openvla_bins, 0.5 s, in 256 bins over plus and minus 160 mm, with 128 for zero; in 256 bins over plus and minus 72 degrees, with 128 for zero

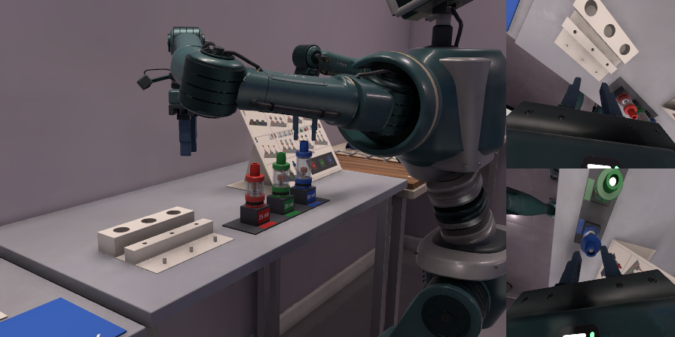R 139 -88 1369, -1 98 22, -99 -3 12, 36. L -132 -42 1039, -1 98 22, 13 -22 97, 36. Base. Camera 406, 0 -98 -22

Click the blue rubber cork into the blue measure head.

167 89 179 128 128 128 84 128 128 128 128 128 128 83 128 128 128
